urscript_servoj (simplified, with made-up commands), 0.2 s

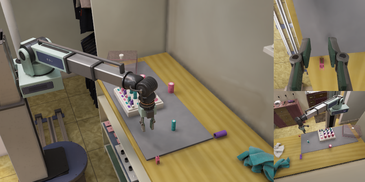R joints 59 93 157 157 0 -93 36, 453 -660 969, 0 1 -100, 100 -8 0, 30. Torso joints 668. Base. Camera 71 -1564 1854, 29 77 -57, 93 -37 -3
servoj([1.0237, 1.6203, 0.157, 0.157, 0.0060, -1.6235, 0.6272])
rq_move(176)
set_torso([0.668])
set_base([0.000, 0.000, 0.0000])

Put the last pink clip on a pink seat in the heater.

servoj([1.0710, 1.6031, 0.185, 0.185, -0.0009, -1.6004, 0.6064])
